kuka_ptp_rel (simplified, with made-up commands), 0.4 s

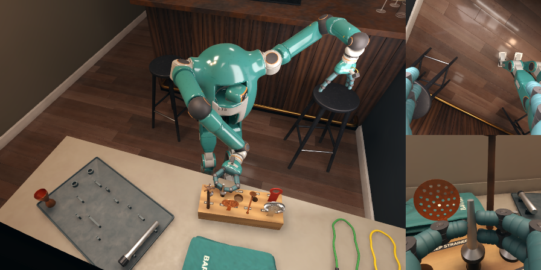R joints 108 20 -126 90 -140 103 54, 597 -159 135, 80 -60 -7, -60 -80 1, 6, tips 0 -13 130, 12 9 130, -12 10 130. L joints 68 126 -45 112 -58 100 -77, 259 479 309, 0 0 -100, 0 -100 0, 126, tips 0 75 145, 12 -74 147, -12 -74 147. Torso joints 485. Base. Camera 1059 -322 1048, -64 12 -76, 19 98 -1

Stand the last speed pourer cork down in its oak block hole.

R: PTP_REL {A1 -0.66, A2 -0.42, A3 -0.19, A4 -0.65, A5 -0.24, A6 -0.09, A7 0.22}
R: GRIP(0.0)
